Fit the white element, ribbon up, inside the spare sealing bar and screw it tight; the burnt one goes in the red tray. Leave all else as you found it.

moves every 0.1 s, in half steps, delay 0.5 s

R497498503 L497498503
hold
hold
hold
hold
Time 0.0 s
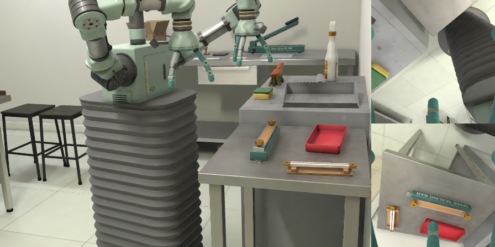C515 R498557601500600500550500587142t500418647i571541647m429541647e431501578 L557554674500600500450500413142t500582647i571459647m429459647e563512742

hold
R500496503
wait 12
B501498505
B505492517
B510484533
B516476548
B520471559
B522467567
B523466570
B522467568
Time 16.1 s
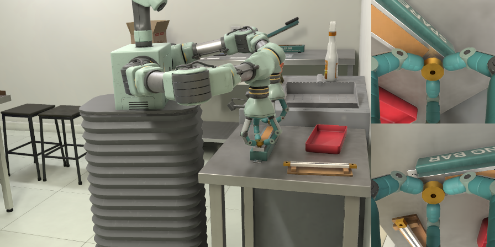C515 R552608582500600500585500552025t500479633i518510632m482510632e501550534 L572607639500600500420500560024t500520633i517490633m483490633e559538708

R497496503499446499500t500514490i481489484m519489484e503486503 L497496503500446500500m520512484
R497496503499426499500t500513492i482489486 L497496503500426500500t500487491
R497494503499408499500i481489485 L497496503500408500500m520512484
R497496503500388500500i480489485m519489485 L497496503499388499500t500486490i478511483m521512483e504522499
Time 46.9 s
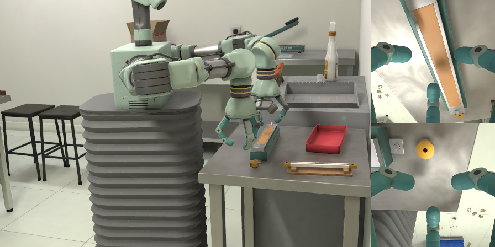C515 R536602564500600501416501445048t500468633i528516633m472516633e477543526 L562601617500600501598500478057t500536638i532482638m468482638e554543687

R484488501500560500500e490498498
R489492503500534500500
hold
hold
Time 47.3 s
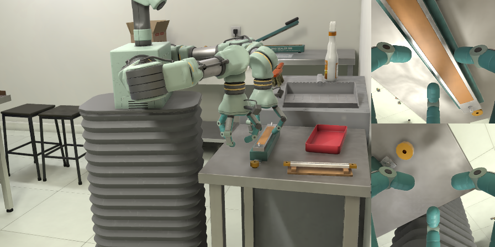C515 R532599564500600500400500506048t500468633i528516633m472516633e474544525 L560608612500600501594500466057t500536638i532482638m468482638e552547682

hold
hold
L497500503t500499499i496502495m504502495
L497502503t500488495i489506495m511506495
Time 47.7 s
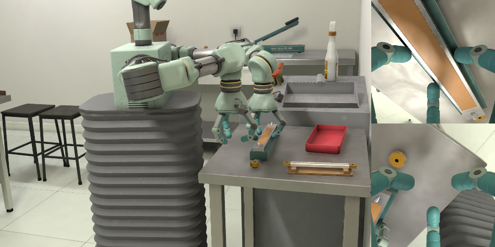C515 R530598564500600500405500532048t500468633i528516633m472516633e472544525 L560610612500600500594500466057t500536638i532482638m468482638e553548682

R499498501 L499504501
L500506503t500494498i499500500m501500500
L499506504t500501501i499502499m501501499
L499508504t500497499i494505496m506505496
Lt500494498i490507495m509507495
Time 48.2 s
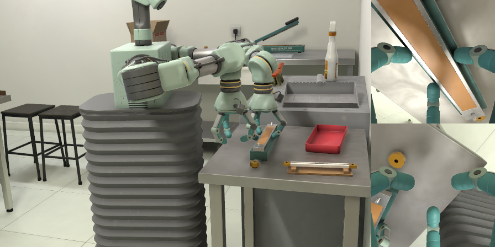C515 R530598564500600500405500533048t500468633i528516633m472516633e472544525 L560611612500600500594500466049t500534637i528484635m472484635e553549682

Li492506496m508506496
Lt500490494i490507494m510507494
Lt500490493
L497492503t500490494i492508495
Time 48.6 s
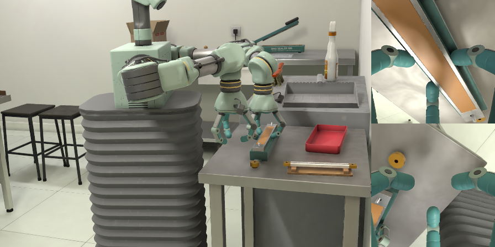C515 R530598564500600500405500533048t500468633i528516633m472516633e472544525 L560611612500600500594500466045t500532636i526484633m475485634e553549682

L497478503m506508496
L497462503
L497448503
L497446503
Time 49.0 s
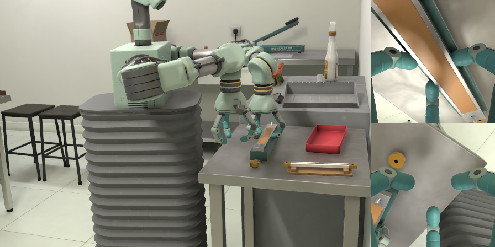C515 R530598564500600500405500533048t500468633i528516633m472516633e472544525 L560612612500600500594500466040t500531633i521485631m479485631e553549682

R497496503 L497450503i495509496m505508496
L497466503
L497480503
hold
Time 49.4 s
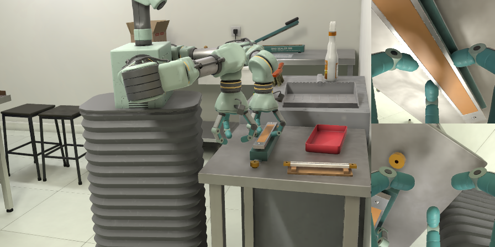C515 R530598564500600500405500532048t500468633i528516633m472516633e472544525 L560608612500600500594500466039t500532633i521485631m479486631e553547682

hold
Li496509496m504509496
hold
Rt500504500i496498500m504498500 L497494506
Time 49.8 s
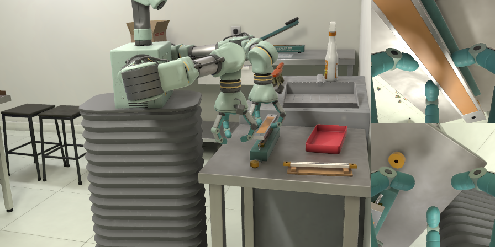C515 R530598564500600500405500533048t500468633i528516633m472516633e472544525 L560602612500600500594500466039t500532633i521486631m479486631e552543682

Rt500505500m504497500 L497494514
R499496504t500504500i496498500m504497500 L497490528
R505498514t500502500 L496486554
R514498528t500501500 L495482581m503509497
R530500554t500501500m501500500 L493480607e534498601
R547502580 L490476624i497509497
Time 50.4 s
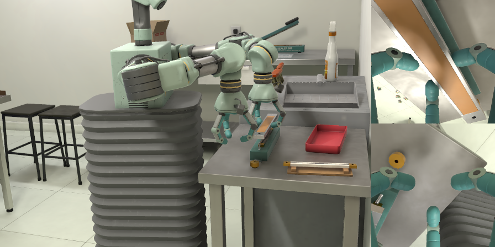C515 R530598564500600500405500532041t500471633i525514633m475514633e472544525 L560602613500600500594500466039t500532633i521486631m479486631e552543683

R562504604 L490476633
R572506617 L490474636
R575506623 L490474636
R575506626 L488474634
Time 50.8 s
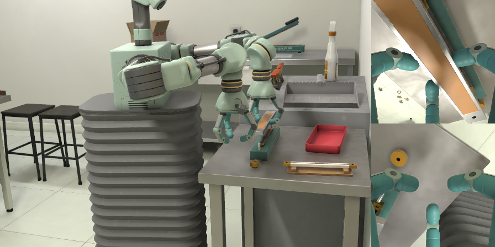C515 R533599569500600500405500533038t500473633i524513633m477513633e476543526 L560600625500600500594500466039t500532633i521486631m478487632e557541694

R575506626e632484584 L487476627
R575508626 L488478614
R566516614 L490482590
R555526597 L493486565
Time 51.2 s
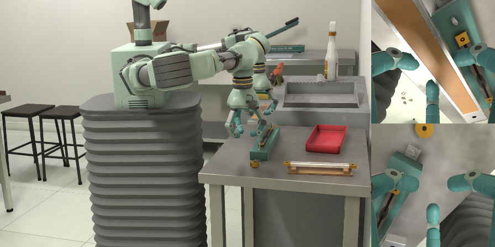C515 R545600586500600500405500533038t500473633i524513633m477513633e496538533 L559596646500600499594500466039t500533633i522487632m478487632e561540714

R537538564
R519544534 L496492515
R505544514 L497494506
R500540503
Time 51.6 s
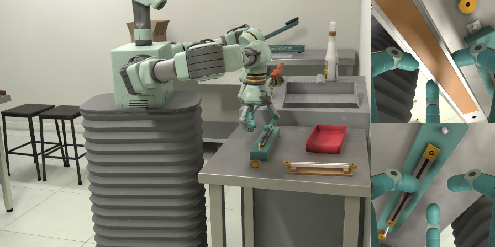C515 R557602605500600500405500533038t500473633i524513633m477513633e516536546 L558594663500600499594500466040t500533633i522487632m478487632e560538732

R499526501 L497496500501500499500
hold
hold
hold
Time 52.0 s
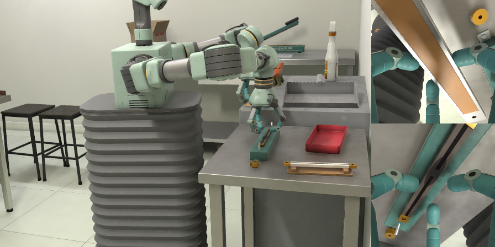C515 R561608611500600500405500533038t500473633i524513633m477513633e524540552 L558593666500600500594500466040t500533634i522487632m478487632e559537736

L497496503
hold
R496498501500502500500t500504500i496498500m504498500
Rt500512500i489494500m510494500
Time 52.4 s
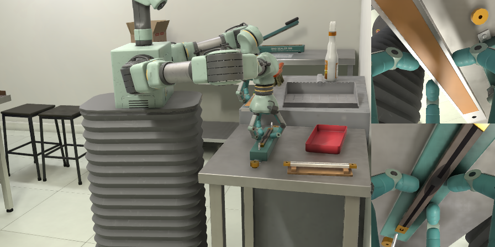C515 R561612611500600500405500533038t500473633i524513633m477513633e524542552 L558593666500600500594500466040t500533634i522487632m478487632e559537736

R496502501m510494500
R499502501t500499499i498499499m501499499
R497504500t500500497i497498496m503498496
Rt500503495i493496493m506496493
R499502501t500506496i492495494m508495494
Rt500507497i492494495m508495496
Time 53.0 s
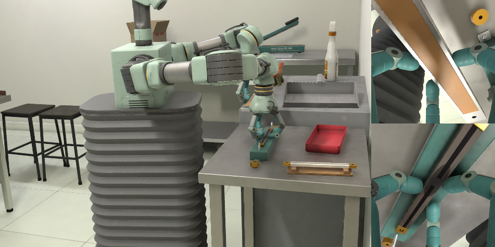C515 R561612611500600500406500533023t500481634i517510634m483510634e524542552 L558593666500600500594500466040t500533634i522487632m478487632e559537736

R497496503t500507498i494494497
R497486503m505494498
R497474503t500508497i496494497
R499458501m503494497
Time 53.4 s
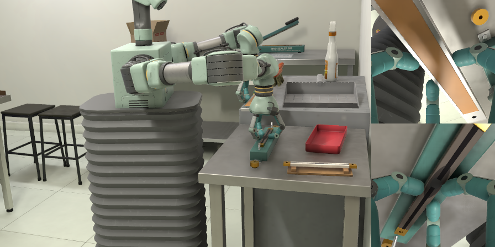C515 R561613611500600500406500533020t500480631i514509630m486509630e524543552 L558593666500600500594500466040t500533634i522487632m478487632e559537736

R506448503
R532446505500502500500
R565452509i497493496m503493496
R602466513500504500500
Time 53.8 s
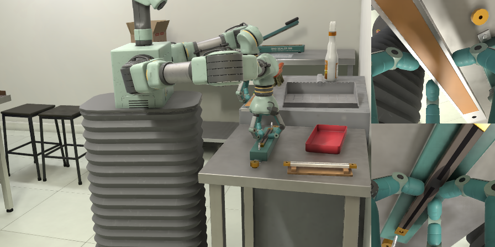C515 R561611611500600500406500533018t500480632i513509631m488509631e524542552 L558593666500600500594500466040t500533633i522487632m478487632e559537736

R624482516500506500500
R640492518499506499500
R644496519499508499500i497492496m502492496
R645496518
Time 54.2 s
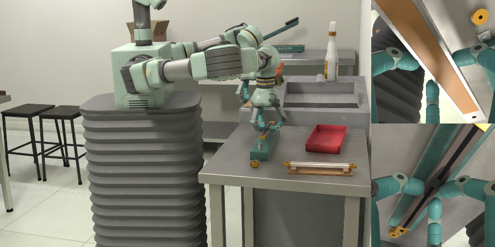C515 R565604611500600500406500534018t500480632i513509631m488509631e525538554 L557593666500600500594500466040t500533634i522487632m478487632e559537736

R641500516499506499500
R623514514500506497500
R596532513i498492497
R561542508
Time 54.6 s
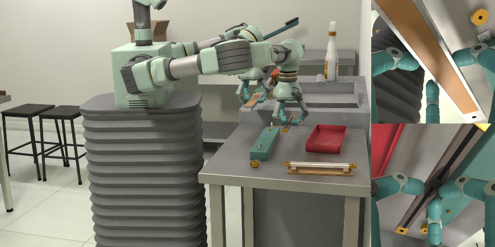C515 R586602613499600500407499537018t500480632i513509631m488509631e534537566 L558593666500600501594500466040t500533634i522487632m478487632e559537736

R530542505
R508528500t500508495i499492497m501492497
hold
hold
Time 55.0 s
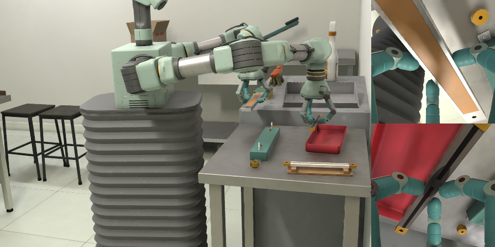C515 R607604615499600500408499540018t500480632i513509631m488509631e544540584 L558593667500600500594500466040t500533634i522487632m478487632e559537736

hold
R496498501
hold
hold
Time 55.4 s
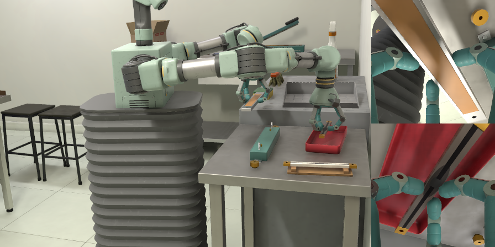C515 R611610616500600500409500540018t500479632i513508631m488508631e546544589 L558593666500600500594500466040t500533634i522487632m478487632e559537736

hold
hold
R493496498
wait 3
R497508500500502500500
R497520503
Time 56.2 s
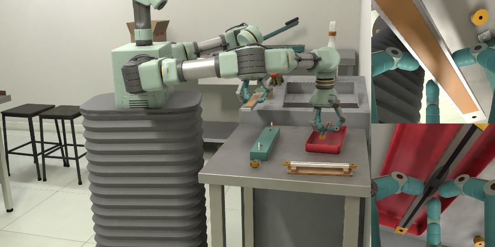C515 R611610616500600500408500540018t500479632i513508631m487508631e546545588 L558593667500600500594500466040t500533633i522487632m478487632e559537736

R497530503
R497536503
R496536501
R496532501
R496520501
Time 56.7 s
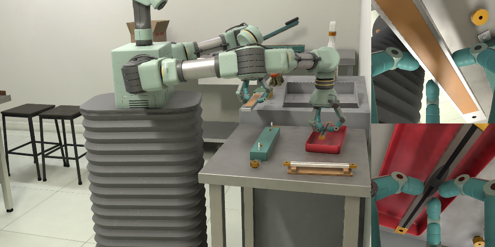C515 R611611616500600500409500541018t500479632i513508631m487508631e546545588 L558593667500600500594500466040t500533633i522487632m478487632e559537736

hold
hold
R496498501
hold
